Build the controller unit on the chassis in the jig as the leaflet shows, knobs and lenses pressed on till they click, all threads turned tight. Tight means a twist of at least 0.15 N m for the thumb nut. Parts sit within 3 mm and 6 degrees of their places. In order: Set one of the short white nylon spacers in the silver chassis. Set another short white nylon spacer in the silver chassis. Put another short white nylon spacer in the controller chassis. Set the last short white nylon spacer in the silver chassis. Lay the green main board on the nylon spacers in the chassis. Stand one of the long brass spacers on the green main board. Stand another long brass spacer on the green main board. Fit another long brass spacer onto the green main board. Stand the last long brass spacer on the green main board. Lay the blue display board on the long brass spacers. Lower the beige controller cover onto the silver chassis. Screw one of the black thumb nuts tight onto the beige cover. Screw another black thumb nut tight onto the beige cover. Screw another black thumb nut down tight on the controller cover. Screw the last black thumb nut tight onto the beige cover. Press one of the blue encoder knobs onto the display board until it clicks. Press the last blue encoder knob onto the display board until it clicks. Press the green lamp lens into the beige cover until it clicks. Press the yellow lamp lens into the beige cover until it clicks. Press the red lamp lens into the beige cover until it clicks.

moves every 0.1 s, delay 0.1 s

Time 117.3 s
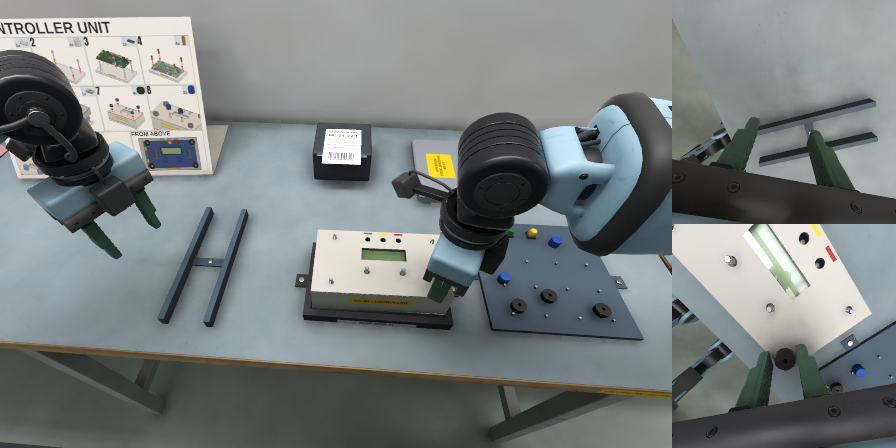C551 R536604307500600501539499592028e609543281 L427596325500600500555500583055e370532274 E504550

R500500500500446499500
R500500500500446499500e498498501
R500500500500447500500
R500500500500446500500
R500501500500446500500e500498500
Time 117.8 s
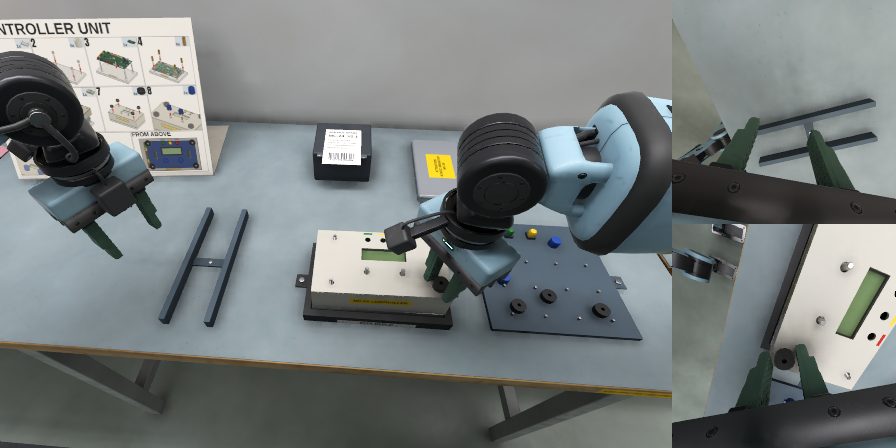C551 R536604307501600500442500581028e609543281 L427596325500600500555500583055e370532274 E504550

R500500500501447500500
R500499500501447500500
R500500500500447499500e501498500
R500500501500447499500
R500500500500446500500
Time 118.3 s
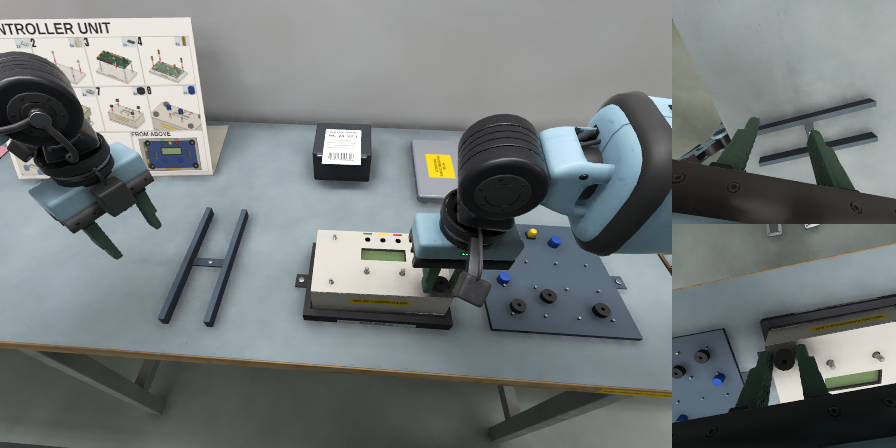C551 R536604307501600501400501493028e609542281 L427596325500600500555500583055e370532274 E504550

R500500500500446500500e502498499
R500500500500446500500
R499500500500450499483
R500500500500470500500
R500500500500494500500
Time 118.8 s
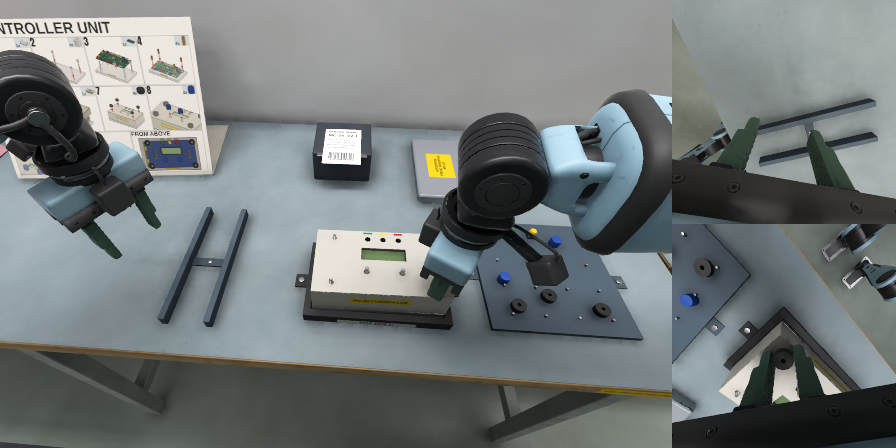C551 R536603307501600501448501414021e609541281 L427596325500600500555500583055e370532274 E504550

R500500500500522500500e500497500
R500500500500544500500
R500500500500553500500
R500500500500554501500e500500500
R500500500500554501500
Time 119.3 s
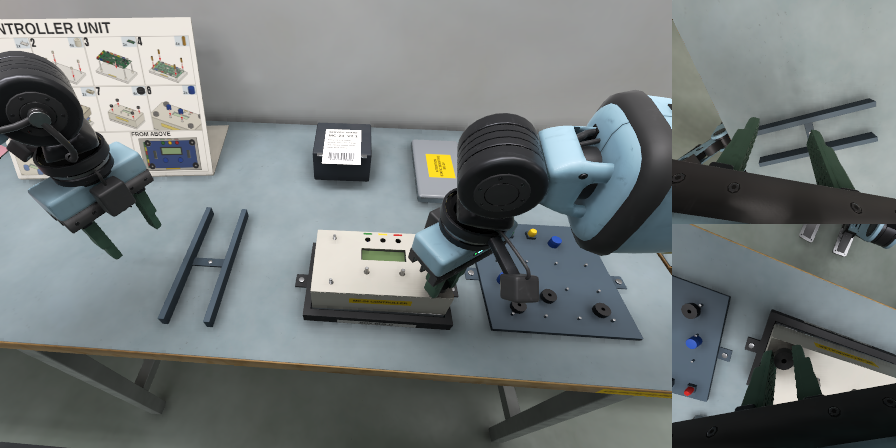C551 R536604307501600501408501460020e609542281 L427596325500600500555500583055e370532274 E504550

R500500500500554501500
R500500500500554501500
R500500500500554501500e499499500
R500500500500553500500
R500500500500553500500
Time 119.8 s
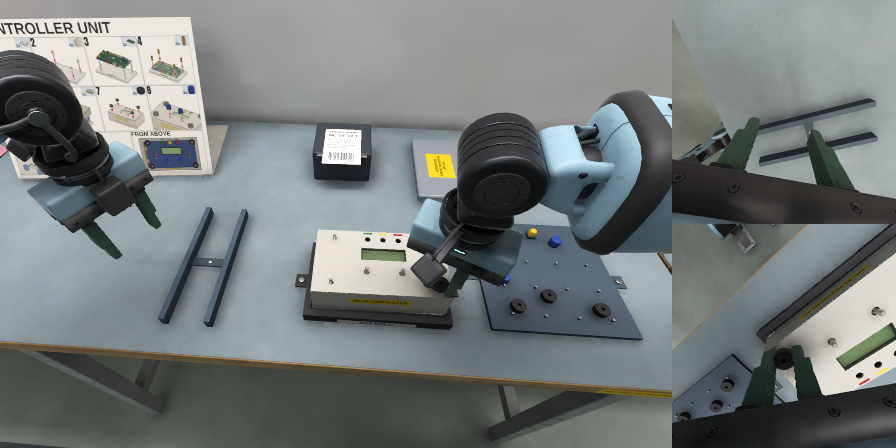C551 R536604307501600501418500558020e609542281 L427596325500600500555500583055e370532274 E504550

R500500500500554501500
R500500500500554501500e502500499
R500500500500554500500
R500500500500554500500
R500500500500553500500e500500500
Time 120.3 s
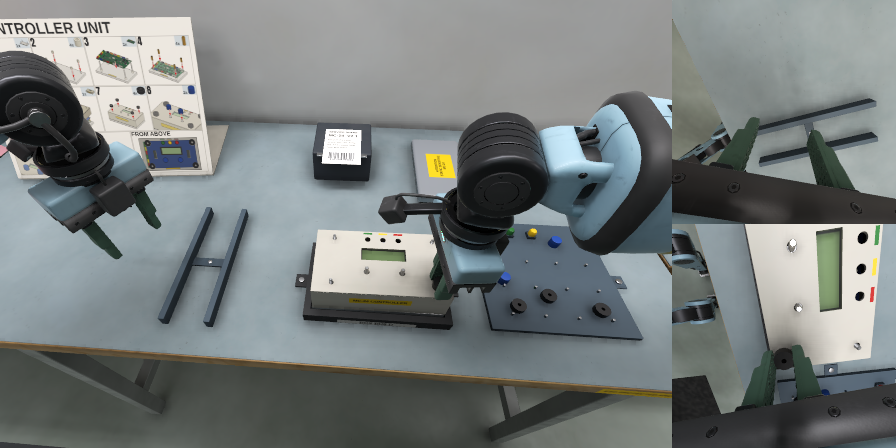C551 R536604307501600500507499600020e609543281 L427596325500600500555500583055e370532274 E504550

R500500500500553501500
R500500500500554501500
R500500500500554501500e499500500
R500500500500554501500
R500500500500554501500
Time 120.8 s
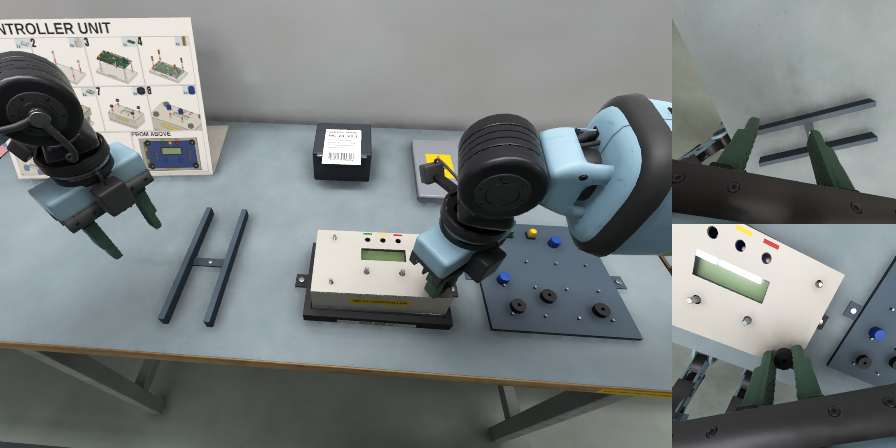C551 R536604307500600501589499546020e609544281 L427596325500600500555500583055e370532274 E504550

R500500500499554501500e500501500
R500500500499553501500
R500500500500553501500
R500500500500553501500e501501499
R500500500500553501500
